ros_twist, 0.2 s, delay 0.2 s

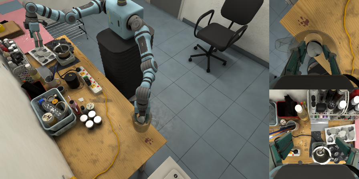R 612 -212 293, 33 0 -94, 0 -100 0, 120. L 382 622 118, 9 10 -99, 77 -64 0, 52. Camera 668 895 976, -38 -44 -82, -76 65 0

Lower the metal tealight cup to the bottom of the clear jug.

right_twist: {linear: {x: 0.000, y: 0.000, z: 0.000}, angular: {x: 0.00, y: 0.00, z: 0.00}}
right_gripper: {position: 0.120}
left_twist: {linear: {x: 0.000, y: 0.000, z: -0.116}, angular: {x: -0.03, y: 0.00, z: 0.00}}
left_gripper: {position: 0.048}
